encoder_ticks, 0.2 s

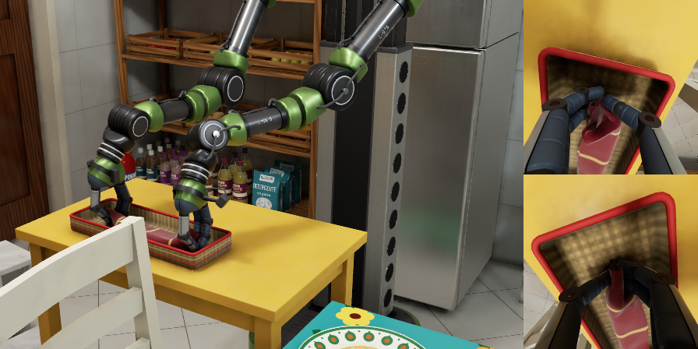R joints 2 28 64 -8 -53 -167, 705 -260 25, 0 0 -100, -98 22 0, 0, tips 0 0 144, 12 17 147, -12 17 145. L joints -23 39 45 -24 -51 -140, 710 -5 25, 0 0 -100, 99 13 0, 0, tips 0 -2 142, 12 -18 145, -12 -21 146. Torso joints 646. Base. Camera 1774 865 666, -79 -52 -33, -55 84 0
2076,2367,2780,1954,1446,148,0,0,0,144,12,17,147,-12,17,145,1789,2496,2558,1769,1471,455,0,0,-2,142,12,-18,145,-12,-21,146,646,0,0,2048

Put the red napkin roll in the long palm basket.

2075,2367,2780,1954,1446,148,0,0,6,140,12,10,144,-12,13,144,1789,2494,2564,1770,1468,453,0,0,-6,140,12,-16,144,-12,-14,144,646,0,0,2048
